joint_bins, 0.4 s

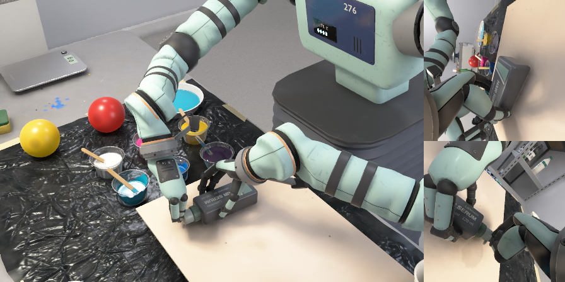R joints 72 17 -44 71 86 -79 3, 573 76 797, 0 0 -100, 30 95 0, 0, tips 17 37 67, 14 43 105, 5 37 62. L joints 51 53 -45 116 80 -59 -30, 504 88 799, 51 -7 -86, 13 99 0, 44, tips 16 -10 105, 19 -66 105, 5 -66 105. Torso joints 162. Camera 853 627 1430, -43 -67 -61, -83 56 -3

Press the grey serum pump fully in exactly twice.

134 124 132 108 133 131 112 0 128 128 128 128 127 127 128 128 128 127 129 128 131 127 128 130 92 127 127 128 128 128 128 128 128 128 128
